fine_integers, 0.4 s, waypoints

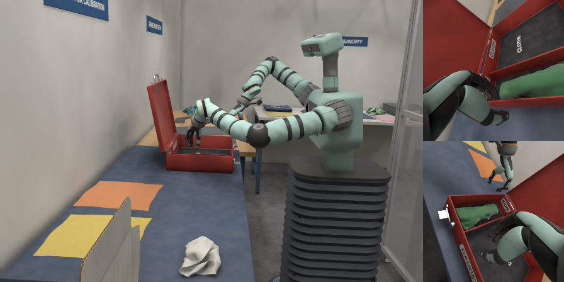R 433 -137 176, -8 -4 -100, 89 44 -8, 23, tips 12 21 104, 18 57 105, 3 58 105. L 613 43 125, -1 1 -100, -62 79 1, 34, tips 13 -16 105, 18 -63 105, 4 -63 105. Base. Camera 457 1657 528, 5 -97 -23, -100 -6 4
43290,-13718,17622,-16316,-26275,1089,2345,1236,2146,10418,1766,5716,10514,297,5786,10534,61284,4335,12500,10216,-29667,-203,3449,1279,-1574,10454,1762,-6281,10539,359,-6286,10479,0,0,0

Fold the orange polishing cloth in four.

43276,-13712,17627,-16320,-26278,1096,2341,1251,2123,10421,1763,5722,10512,300,5793,10530,63579,7604,11991,14700,-27714,-89,2884,1279,-1880,10405,1761,-6072,10488,358,-6266,10482,-1,-21,1
